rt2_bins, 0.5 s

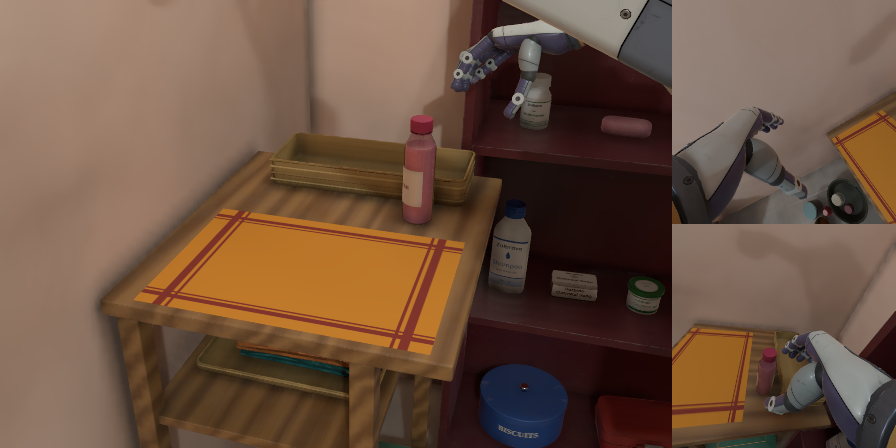R 366 -488 211, 38 34 -86, 89 -39 24, 76, tips 15 2 125, 21 93 126, 4 94 125, -12 94 122, -27 95 107. L 618 -103 502, 0 0 -100, -100 0 0, 96, tips 15 12 123, 21 -106 124, 4 -106 125, -13 -107 122, -28 -104 102. Camera 270 531 538, 27 -84 -47, -95 -30 -1

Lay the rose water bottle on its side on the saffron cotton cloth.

0 129 119 103 205 93 63 48 128 123 128 128 128 128 128 128 128 128 128 128 128 128 128 128 128 128 128 128 128 0 128 128 128 128 128 128 128 128 128 128 128 128 128 128 128
